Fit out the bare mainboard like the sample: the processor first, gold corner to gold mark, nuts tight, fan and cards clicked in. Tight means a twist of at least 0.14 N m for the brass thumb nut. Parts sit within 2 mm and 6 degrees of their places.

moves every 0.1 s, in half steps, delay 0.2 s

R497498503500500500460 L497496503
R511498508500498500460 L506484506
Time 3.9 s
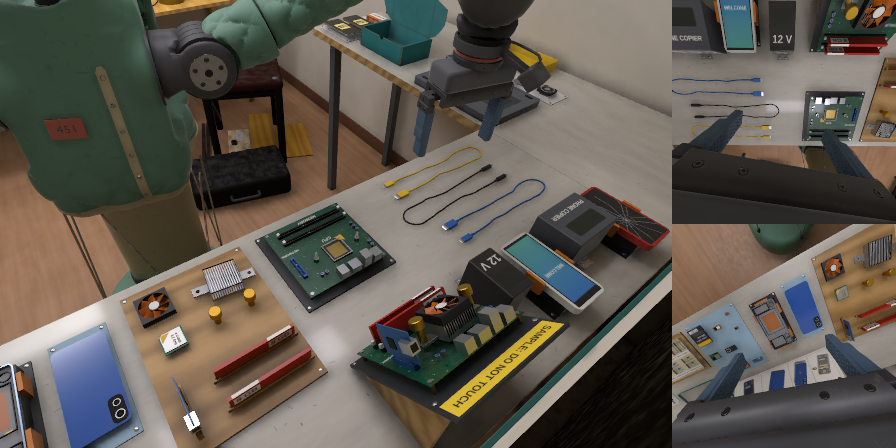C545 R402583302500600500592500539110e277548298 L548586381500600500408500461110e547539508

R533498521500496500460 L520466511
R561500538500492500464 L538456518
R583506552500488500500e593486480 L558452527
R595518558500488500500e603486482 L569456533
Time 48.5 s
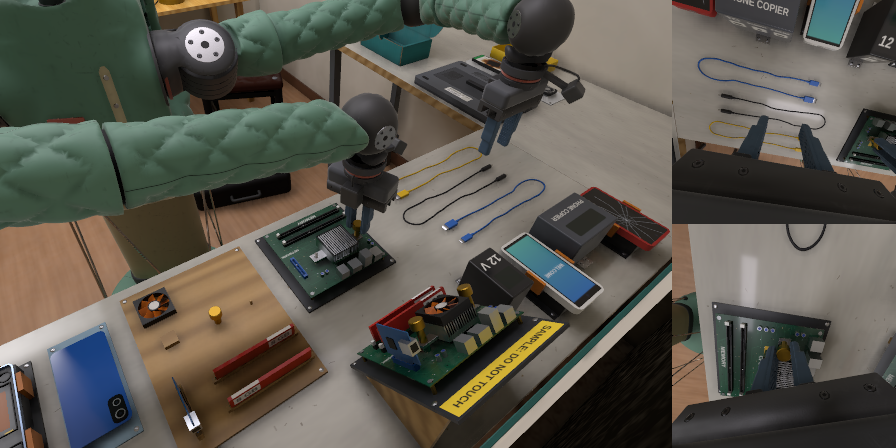C545 R515632380500600501579500439018e404558320 L577605407499600500419500442043e550576528

R496486501499610501500
R496486501500610500500e511464525
R496486501500614500500e513460530
R496486501499614501500e513460533
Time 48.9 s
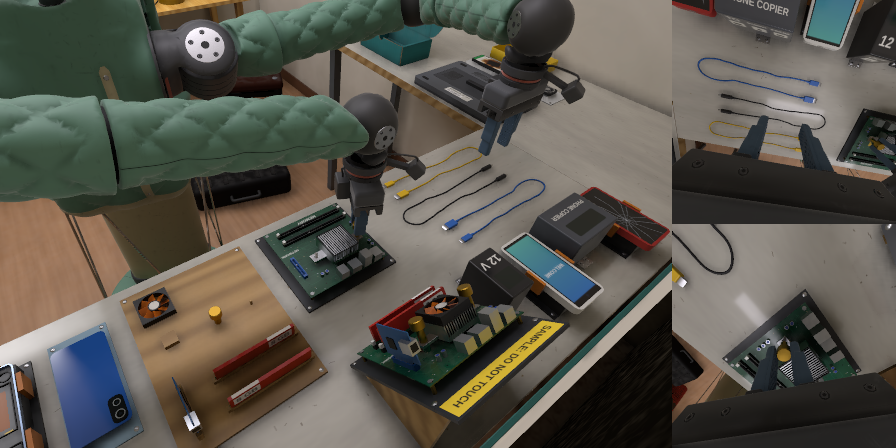C545 R515632380500600500507500400018e404550323 L577605407499600500419500442043e550576528

R496486501499614501500
R496486501500612500500
R496486501500612500500
R496486501499616501500
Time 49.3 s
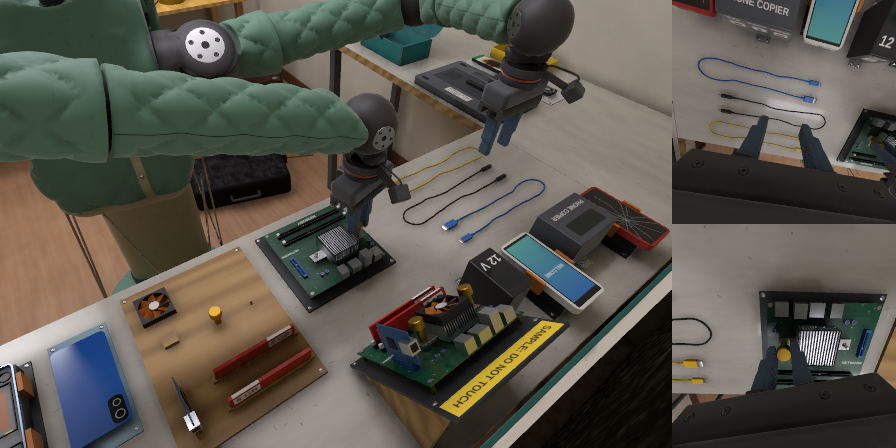C545 R515632380500600500428500430018e404540328 L577605407499600500419500442043e549576528

R497486503499618501500
R497486503500618500500
R497486503500592500500
R497486500499544501500
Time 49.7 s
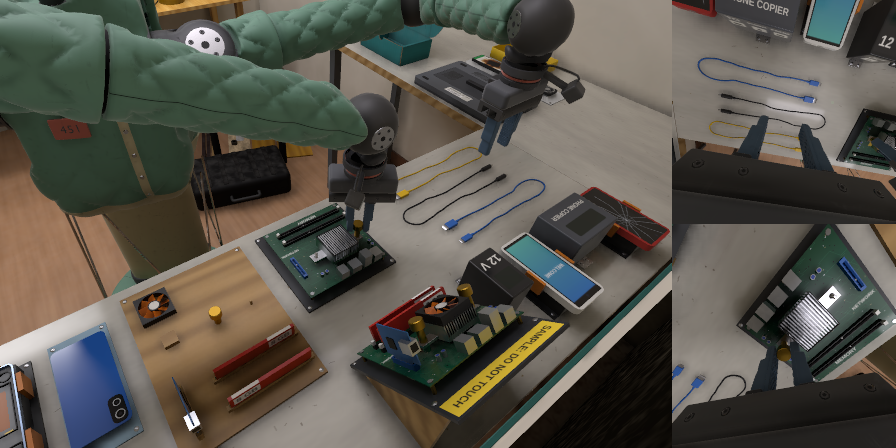C545 R515632380500600500400500509018e404529336 L577605407499600500419500442043e550576528

hold
hold
hold
R497486503500500500510
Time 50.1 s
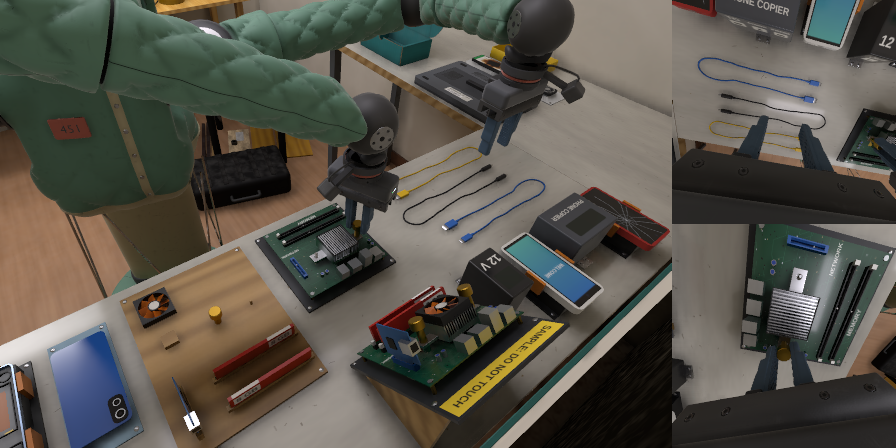C545 R515632380499600500413500549018e405524341 L577605407499600500419500442043e550576528

R497486503500500500509
hold
hold
R497504500500474500500
R499508499500426500500
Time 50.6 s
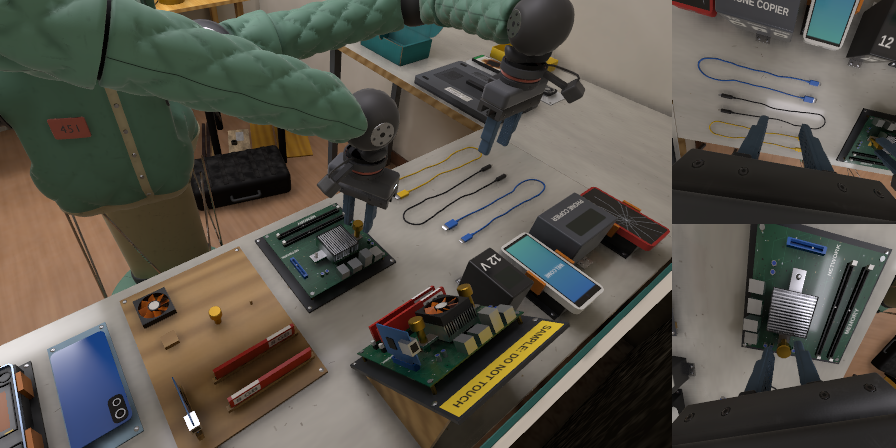C545 R515630380500600500413500549027e405523341 L577605407500600500419500442043e550576528

R499508499500394500500
R497502500500386500500
R496498501500384500500e510560467
R497496503500386500500
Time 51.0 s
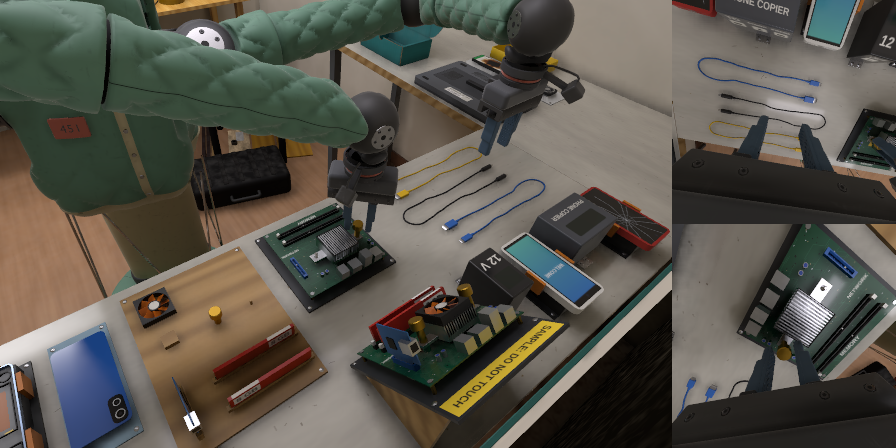C545 R515632380500600500400500504027e405530335 L577605407499600500419500442043e550576527

R497496503500388500500
R496498501501390499500
R497498500501390499500
R499498501500390500500
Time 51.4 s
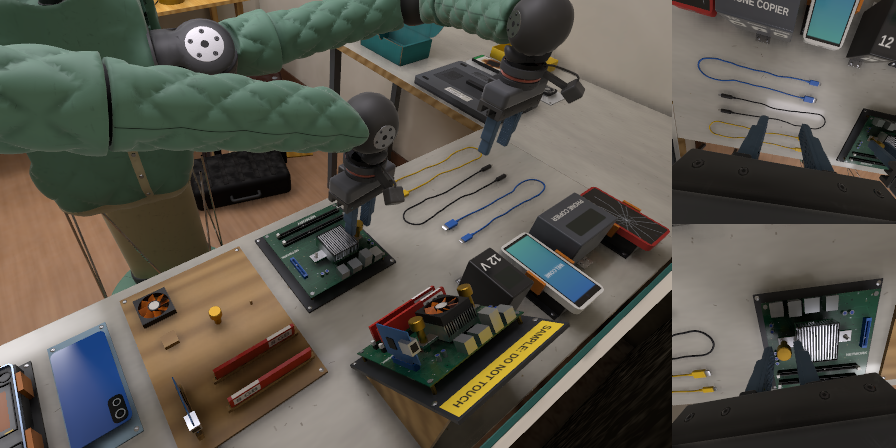C545 R515632380500600500434499425027e404541328 L577605407499600500419500442043e550576528

R499496501499386499500
R497496503499388499500e510544490
R496496501500388500500
R497496503500388500500
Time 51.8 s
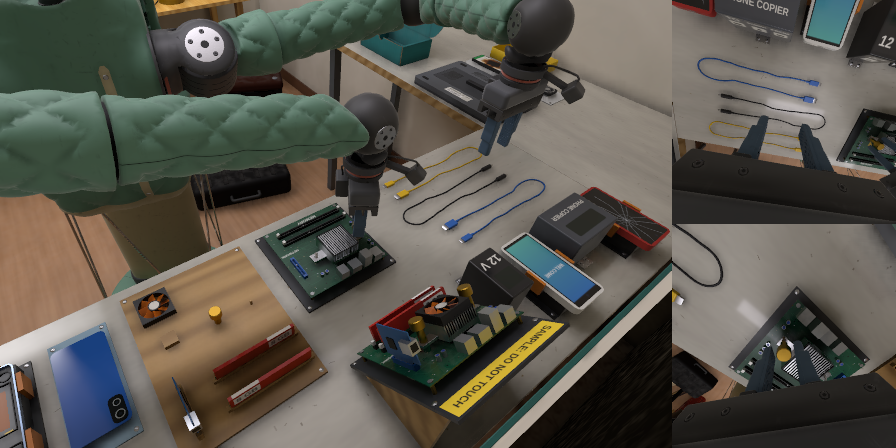C545 R515632380500600500512500401027e404551322 L577605407499600500419500442043e550576528

R497498500500388500500
R499498501500388500500
R497498500500388500500
R497496503500388500500e511534500
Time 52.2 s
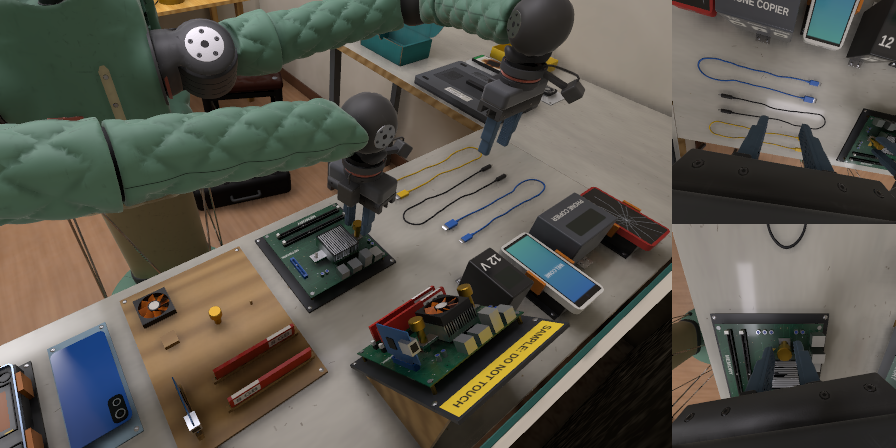C545 R515632380500600500582500443027e404559319 L577605407499600500419500442043e550576528

R496496501500392500500
R497496503500394500500
R497498500500392500500
R497498500500394500500
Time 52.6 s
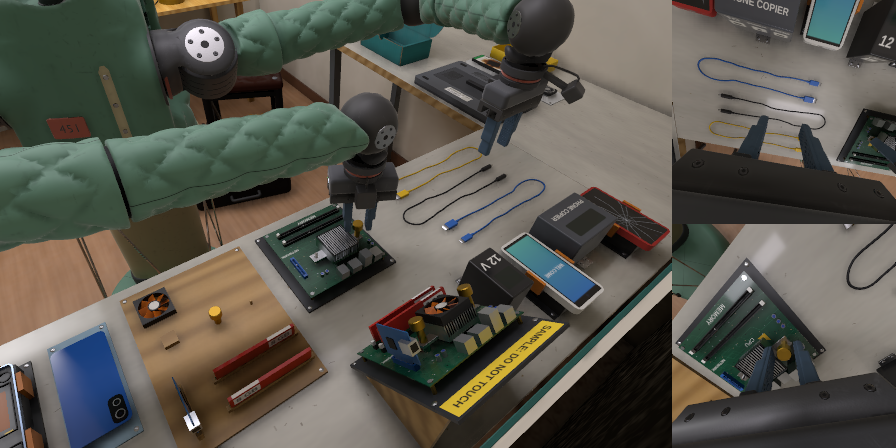C545 R515632380500600500598500522027e404565318 L577605407499600500419500442043e550576528

R499498501500396500500
R499496501500394500500
R497496503500392500500
R496498501500404500483
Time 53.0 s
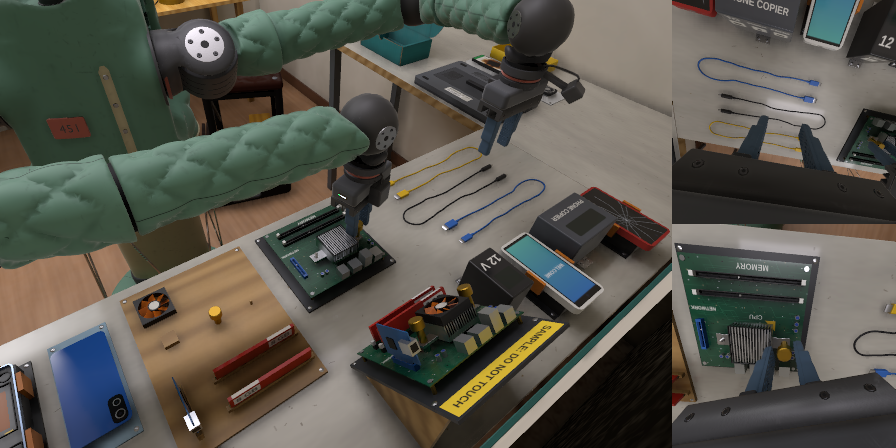C545 R515632380500600500551500586027e405571317 L577605407499600500419500442043e550576528

R497496500499444499500
R497496500499480499500
hold
hold
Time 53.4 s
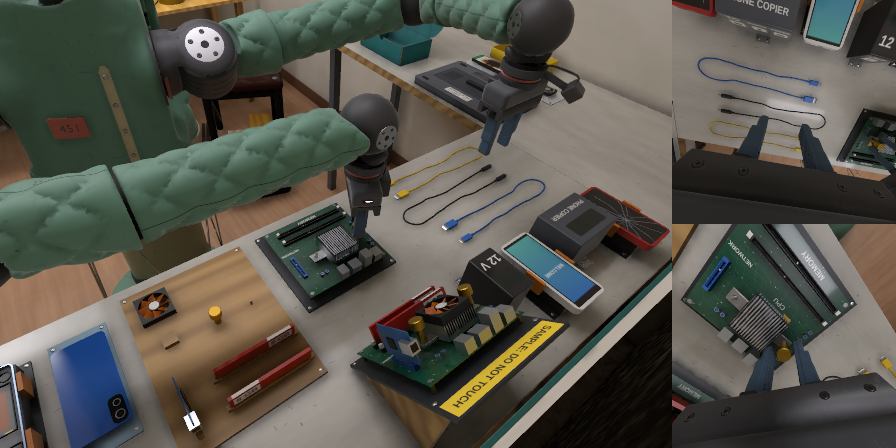C545 R515632380500600500488500599023e405574316 L577605407499600500419500442043e550576528

hold
R499496501500512500500
R499496501500550500500e510492510
R499496501500588500500
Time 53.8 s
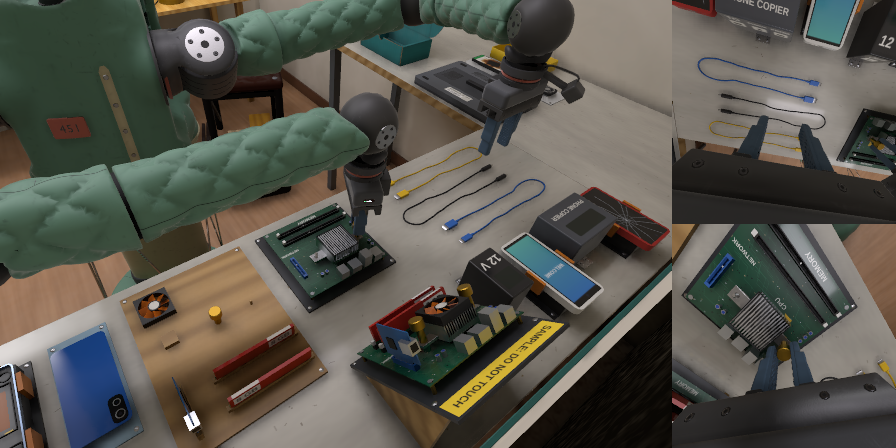C545 R515632380500600500490500600018e405574316 L577605407499600500419500442043e550576528

R499496501500602500500
R497496500500604500500
R497496500500608500500
R497496500500608500500
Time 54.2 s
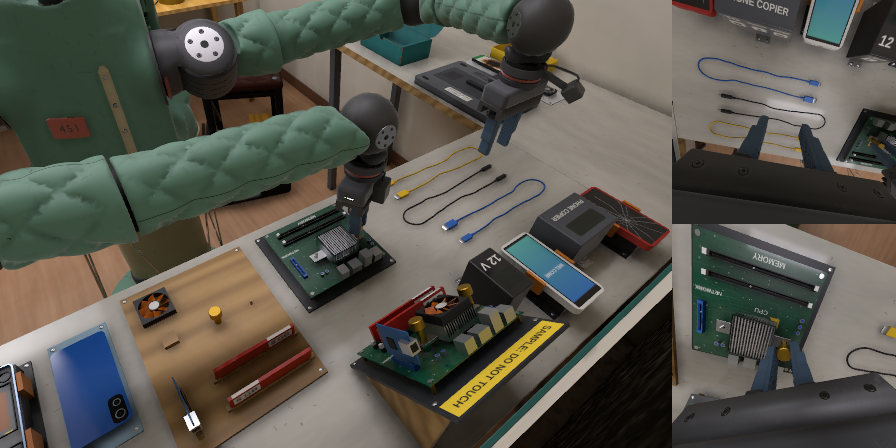C545 R515632380500600500550500587018e405571317 L577605407499600500419500442043e550576528

R499496501500606500500
R499496501500608500500e507478513
R497496500500608500500
R497496500500608500500
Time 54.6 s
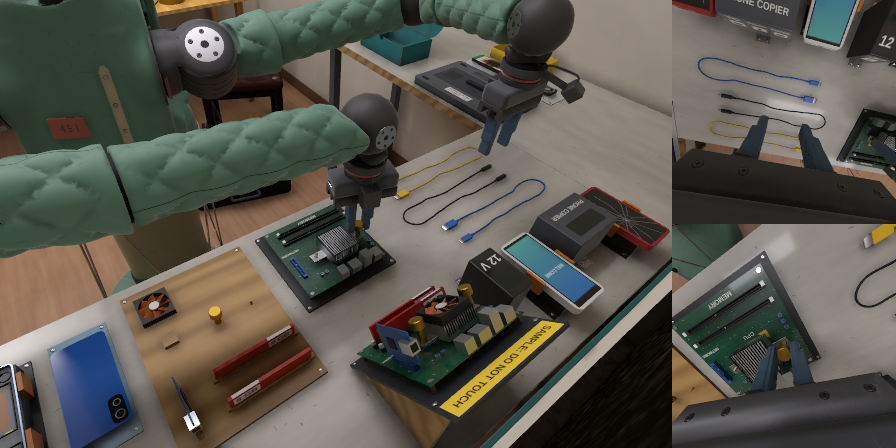C545 R515632380500600500597500522018e405567317 L577605407499600500419500442043e550576528

R497496500500612500500
R497496500500610500500
R497496500500610500500
R497496500500612500500e511470520
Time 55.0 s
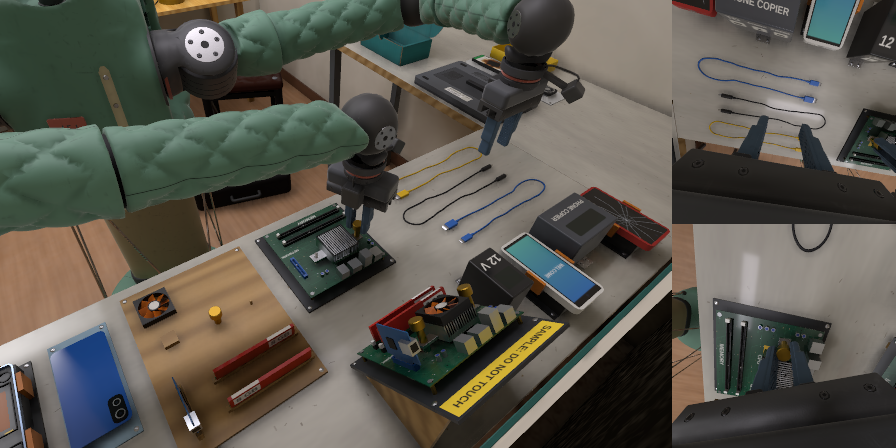C545 R515632380500600501582500443018e404560319 L577605407499600500419500442043e550576528

R497496500500612500500
R496496501499610501500
R496496501499612501500
R496496501500612500500
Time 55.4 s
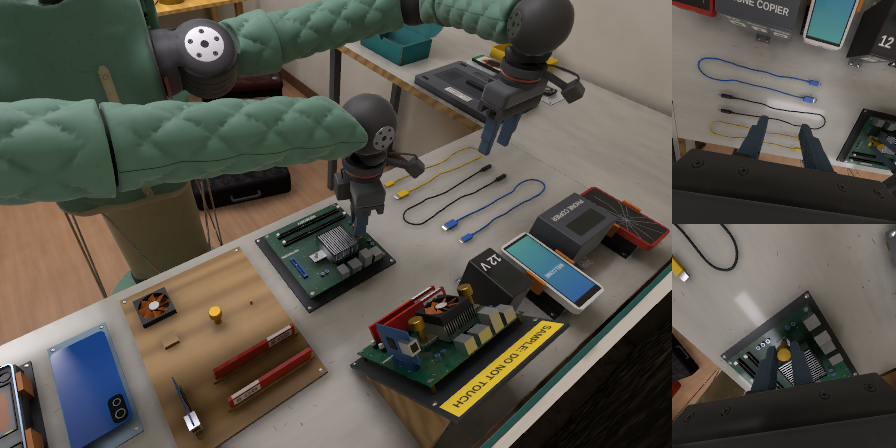C545 R515632380501600500512500401018e404552322 L577605407499600500419500442043e550576528

R496496501500612500500
R496496501499610501500e514462534
R496496501499610501500
R496496501499612501500
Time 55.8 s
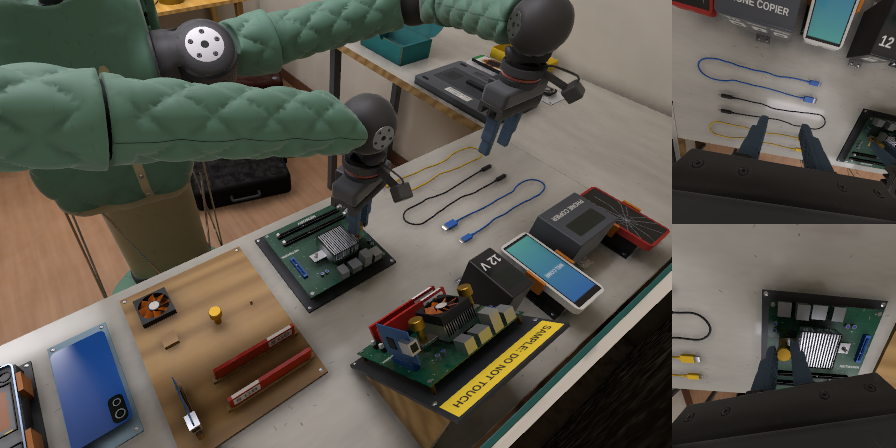C545 R515632380501600500433500426018e404543326 L577605407499600500419500442043e550576528

R496496501500614500500
R496496501500618500500
R496496501499616501510
R496496501499582501509
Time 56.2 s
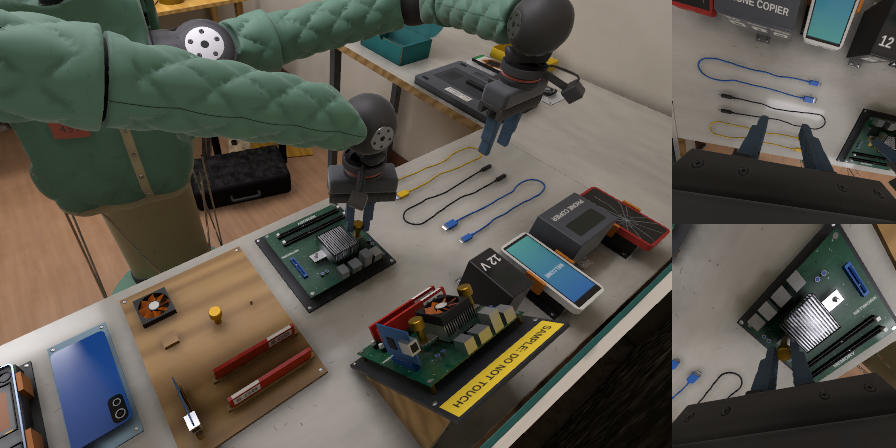C545 R515632380500600500400500503018e404533333 L577605407499600500419500442043e550576528

R497496503500532500500
R497494500500508500500
R499494499500500500500
R497496500500464500500
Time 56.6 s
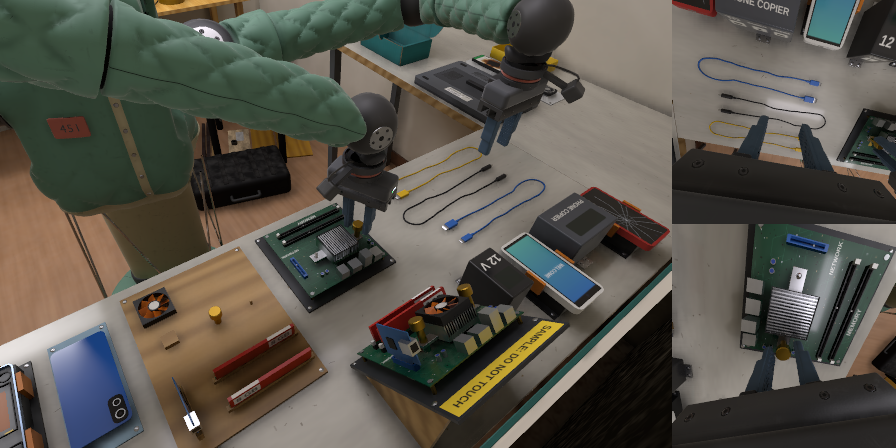C545 R515632380500600500413500549027e405525340 L577605407499600500419500442043e550576528

R497498503500416500500
R497498500500390500500
R497498500500384500500
R499498501500382500500
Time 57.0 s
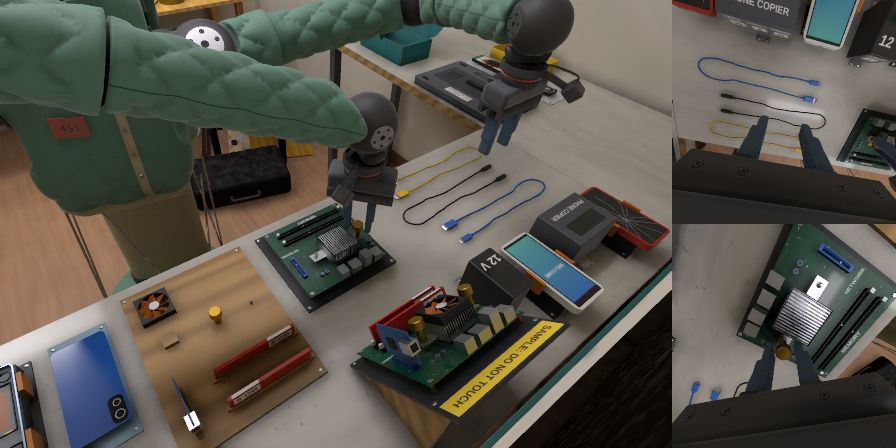C545 R515632380500600500401500510027e405529336 L577605407499600500419500442043e550576528

R499496501499386499500e510556476
R496496501499388499500
R497498503500388500500
R499498501500388500500
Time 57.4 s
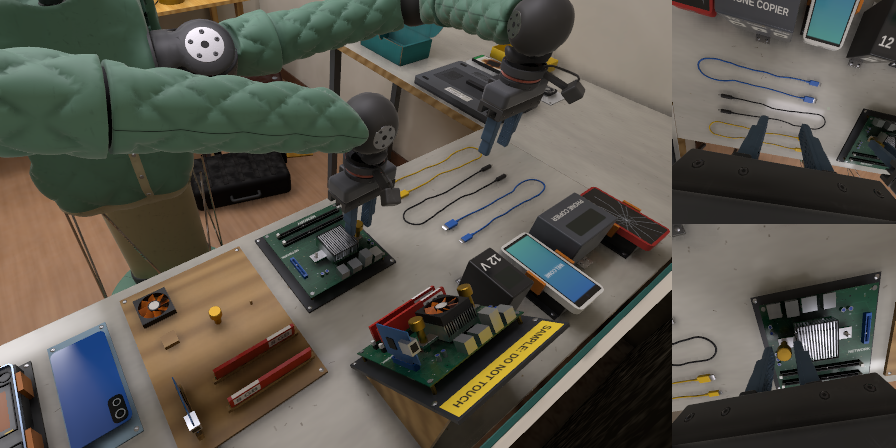C545 R515632380500600499428500430027e404540328 L577605407499600500419500442043e550576528

R497498500500390500500
R496498501500388500500
R496498501500388500500e511544492
R499496501500390500500
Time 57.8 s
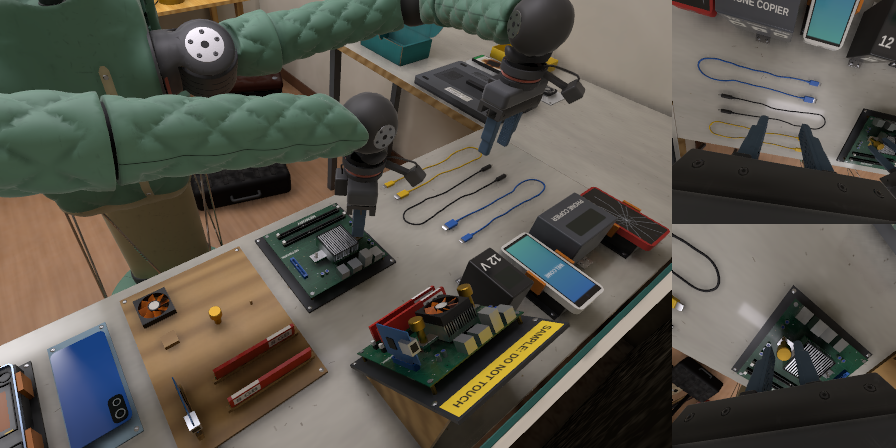C545 R515632380500600500506500400027e404550323 L577605407499600500419500442043e550576528

R499496501500388500500
R497496500500388500500
R497498500500388500500
R497498503500388500500
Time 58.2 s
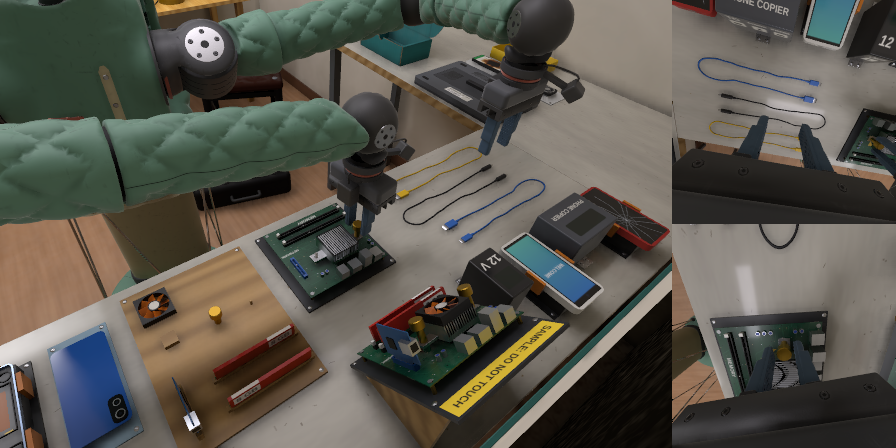C545 R515632380500600500578500438027e404558320 L577605407499600500419500442043e550576528

R497498503500390500500
R497496503500392500500
R497496500500392500500e511528503
R497498500500394500500
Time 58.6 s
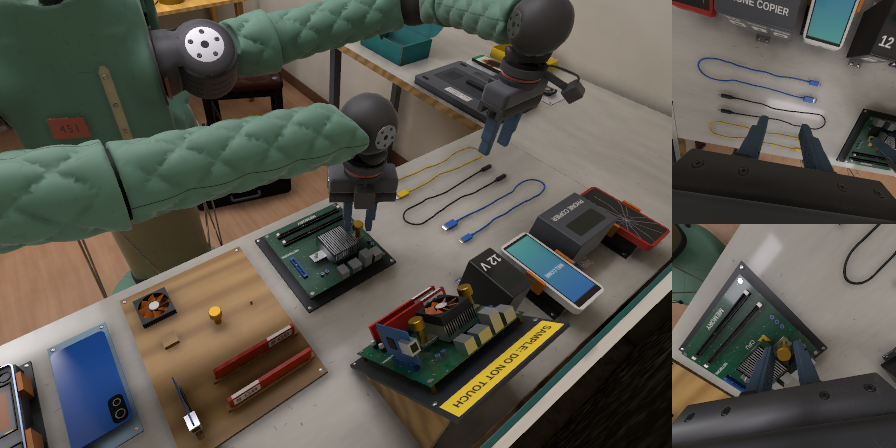C545 R515632380500600500599500516027e404565318 L577605407499600500419500442043e550576528

R499498501500394500500
R497496503500394500500
R496496501500394500500
R497498500500394500500
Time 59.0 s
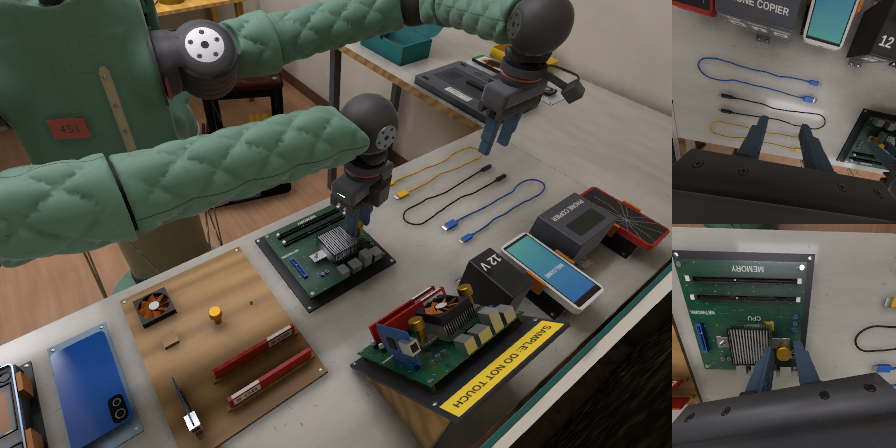C545 R515632380500600500555500583027e405570317 L577605407499600500419500442043e550576528

R497498500500410500483
R499496501500454500500
hold
hold
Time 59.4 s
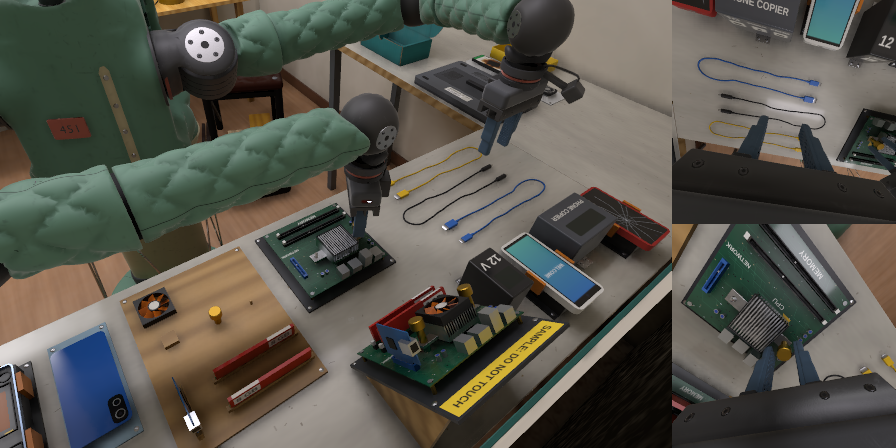C545 R515632380499600500489500599026e405574316 L577605407499600500419500442043e550576528

hold
hold
R499496501500544500500
R499496501500590500500
R499496501499606499500e507480510
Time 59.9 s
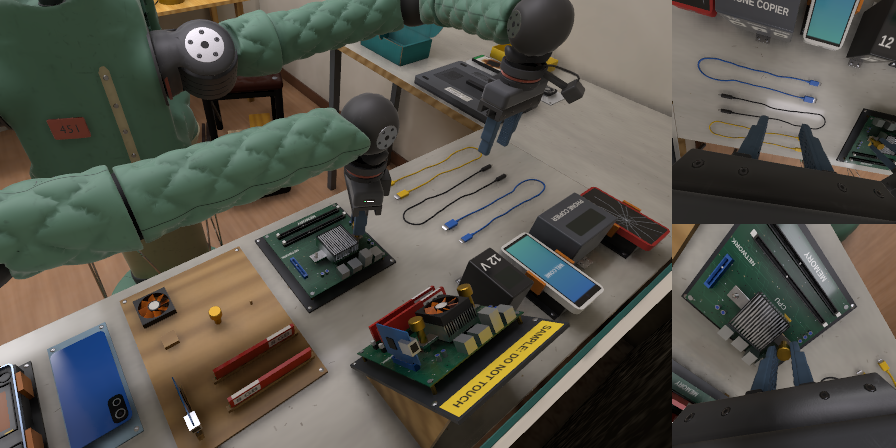C545 R515632380499600500487500599018e405575316 L577605407499600500419500442043e550576528

R497496500500608500500
R497496500500606500500
R497496500500606500500
R499496501500608500500
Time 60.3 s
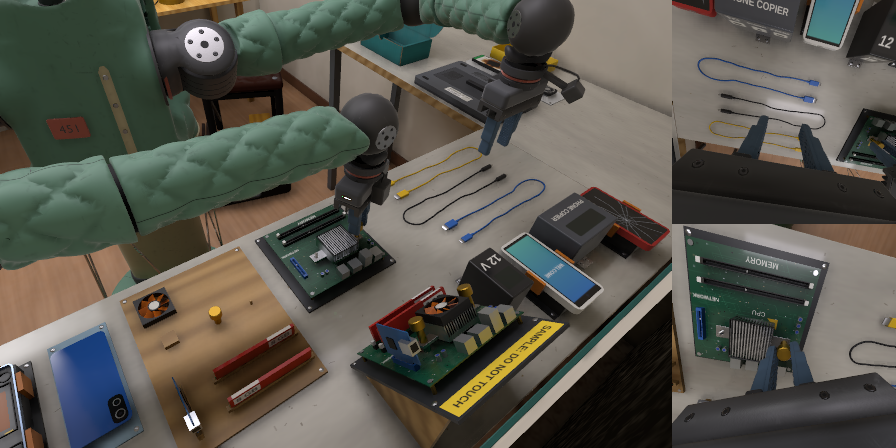C545 R515632380500600501557500582018e405570317 L577605407499600500419500442043e550576528

R499496501500606500500
R499496501500606500500
R497496500499608501500
R497496500499612501500e510476516
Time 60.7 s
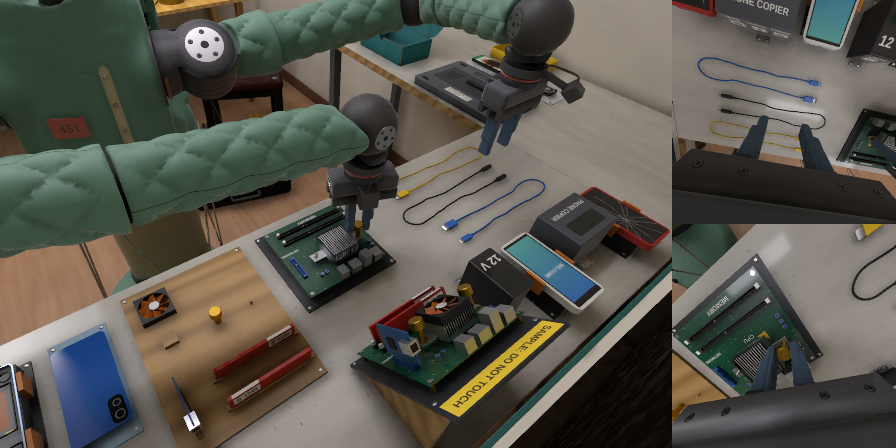C545 R515632380500600501599500515018e404566317 L577605407499600500419500442043e550576528

R497496500500610500500
R497496500500612500500
R497496500500612500500e511470520
R497496500499610501500
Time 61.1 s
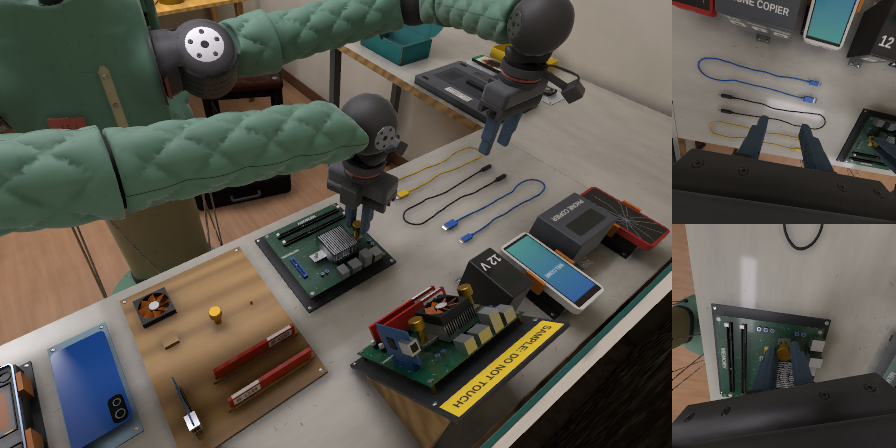C545 R515632380500600501577500437018e404560319 L577605407499600500419500442043e550576528

R497496500499610501500
R496496501500612500500
R496496501500612500500
R496496501500610500500
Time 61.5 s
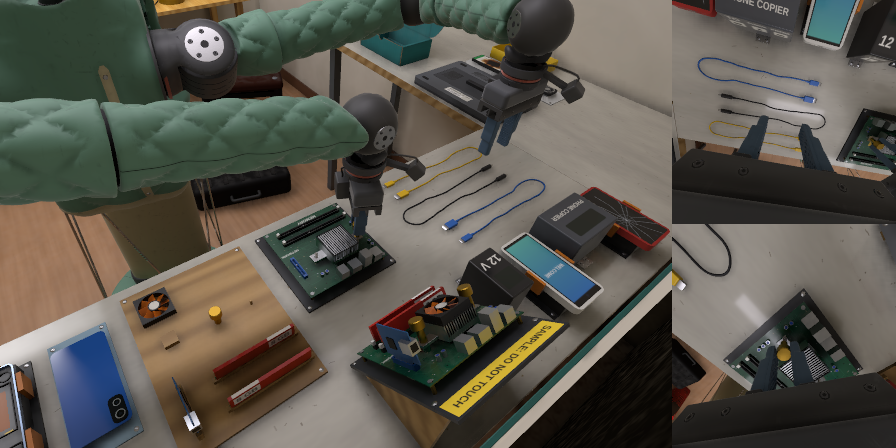C545 R515632380500600500504500400018e404551322 L577605407499600500419500442043e550576528

R496496501500614500500e514460534
R496496501499612501500
R496496501499614501500
R496496501500616500500
